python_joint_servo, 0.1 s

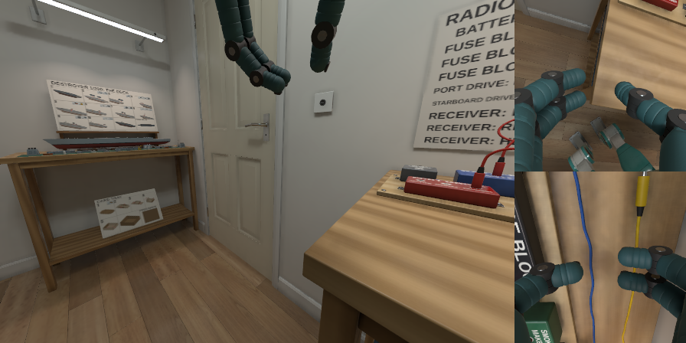R joints 105 97 -95 58 110 -83 24, 474 -649 51, -1 -1 -100, 73 -68 0, 28, tips 0 -23 129, 12 22 131, -12 22 131. L joints 136 60 -76 133 -89 62 -13, 383 -39 191, 33 -47 -82, -58 -79 21, 26, tips 0 22 146, 12 -21 147, -12 -21 147. Torso joints 395. Base. Head 0 13. Camera 190 0 124, 98 0 -22, 0 -100 0
right.servo_j([1.840, 1.700, -1.653, 1.008, 1.928, -1.453, 0.427])
right.gripper.move(0.028)
right.move_thumb(0.000, -0.023, 0.129)
right.move_index(0.012, 0.022, 0.131)
right.move_middle(-0.012, 0.022, 0.131)
left.servo_j([2.372, 1.051, -1.324, 2.314, -1.557, 1.076, -0.225])
left.gripper.move(0.026)
left.move_thumb(0.000, 0.022, 0.146)
left.move_index(0.012, -0.021, 0.147)
left.move_middle(-0.012, -0.021, 0.147)
torso.move(0.395)
base.move(0.000, 0.000, 0.000)
head.move(0.000, 0.219)

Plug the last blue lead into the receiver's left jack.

right.servo_j([1.813, 1.691, -1.655, 1.006, 1.940, -1.426, 0.416])
left.servo_j([2.372, 1.050, -1.325, 2.313, -1.557, 1.076, -0.226])
left.move_middle(-0.012, -0.020, 0.147)
